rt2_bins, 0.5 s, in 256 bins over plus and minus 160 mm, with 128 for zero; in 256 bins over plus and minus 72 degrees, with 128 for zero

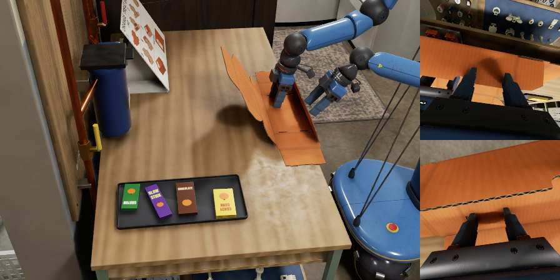R 575 -64 797, 20 0 -98, 0 100 0, 51. L 482 56 847, 60 0 -80, 0 100 -1, 52. Base. Camera 992 1335 1822, -10 -76 -65, -99 12 1

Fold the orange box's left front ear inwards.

0 128 128 128 128 128 128 115 83 160 112 123 159 127 115 128 128 128
